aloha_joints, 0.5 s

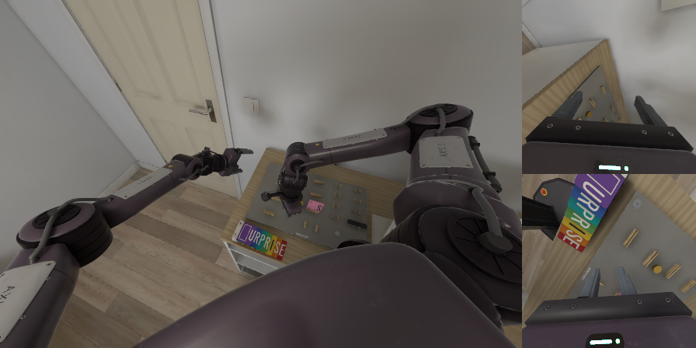R joints 85 62 -114 118 -65 -15 60, 362 -259 123, 0 0 -100, 99 -12 0, 32. L joints 72 2 -102 51 -16 16 -26, 623 -196 184, 23 -80 -55, 5 -56 83, 96. Torso joints 898. Base. Head -26 52. Camera 126 -35 752, 56 -27 -79, -44 -90 0
[1.256, 0.038, -1.780, 0.889, -0.286, 0.283, -0.448, 0.88, 1.483, 1.085, -1.994, 2.054, -1.138, -0.263, 1.041, 0.29, 0.898, 0.000, 0.000, 0.000, -0.450, 0.899]

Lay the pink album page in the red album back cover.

[1.255, 0.037, -1.780, 0.885, -0.285, 0.286, -0.449, 0.88, 1.486, 1.497, -1.931, 1.980, -1.161, -0.180, 1.146, 0.29, 0.898, 0.000, 0.000, 0.000, -0.450, 0.899]
